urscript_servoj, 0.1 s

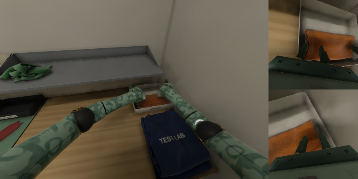R joints 53 14 -37 57 29 -77 -131, 693 -252 79, 58 -22 -79, -7 -97 22, 41. L joints 67 -2 -77 53 49 -67 -94, 643 -38 83, 59 -13 -80, 2 -98 18, 40. Torso joints 364. Base. Head 0 40. Camera 142 0 610, 76 0 -64, 0 -100 0
servoj([0.9240, 0.2365, -0.6496, 0.9986, 0.5141, -1.3456, -2.2940]) # right
rq_move(161) # right
servoj([1.1638, -0.0344, -1.3405, 0.9252, 0.8467, -1.1615, -1.6381]) # left
rq_move(162) # left
set_torso([0.364])
set_base([0.000, 0.000, 0.0000])
set_head([-0.0008, 0.6994])

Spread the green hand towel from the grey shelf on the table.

servoj([0.8583, 0.2810, -0.6270, 1.1684, 0.5085, -1.4195, -2.2299]) # right
servoj([1.1528, 0.0255, -1.3423, 1.0831, 0.8149, -1.2559, -1.5427]) # left
set_base([0.000, 0.000, -0.0001])
